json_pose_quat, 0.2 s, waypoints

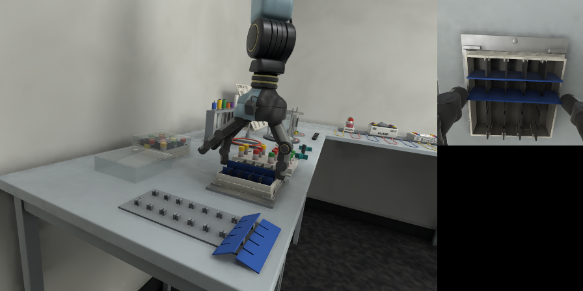R 510 64 66, 0 0 -100, 100 0 0, 120, tips 0 -67 180, 30 126 155, 0 76 179, -30 126 155. Camera 352 608 235, 41 -88 -23, -89 -44 9
{"arm": {"position": [0.510, 0.064, 0.066], "rotation": [0.001, 0.708, 0.706, 0.001], "gripper": 0.120, "thumb": [0.000, -0.067, 0.180], "index": [0.030, 0.126, 0.155], "middle": [0.000, 0.076, 0.179], "ring": [-0.030, 0.126, 0.155]}}

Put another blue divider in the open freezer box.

{"arm": {"position": [0.510, 0.064, 0.060], "rotation": [0.002, 0.708, 0.706, 0.004], "gripper": 0.105, "thumb": [0.000, -0.055, 0.181], "middle": [0.000, 0.061, 0.181]}}
